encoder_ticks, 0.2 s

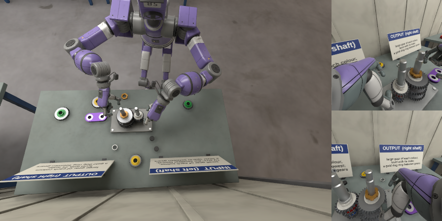R joints 111 52 -61 111 -124 77 -93, 612 -150 138, 19 45 -87, 93 -38 0, 35, tips 15 12 111, 15 82 112, 6 43 74, -10 40 66. L joints 116 35 -66 94 70 -64 61, 626 13 137, -6 -49 -87, -99 12 0, 27, tips 16 -17 107, 16 -76 107, 7 -43 70, -10 -41 61. Torso joints 277. Base. Camera 892 99 944, -35 2 -93, -9 99 6
3310,2636,1359,3315,632,2919,990,35,15,12,111,15,82,112,6,43,74,-10,40,66,3368,2442,1293,3123,2840,1314,2741,27,16,-17,107,16,-76,107,7,-43,70,-10,-41,61,277,0,0,2048

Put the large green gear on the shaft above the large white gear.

3310,2636,1359,3315,632,2919,991,35,15,12,111,15,82,112,6,43,74,-10,40,65,3368,2445,1295,3122,2844,1314,2735,27,16,-18,107,16,-76,107,7,-43,73,-10,-40,65,277,0,0,2048
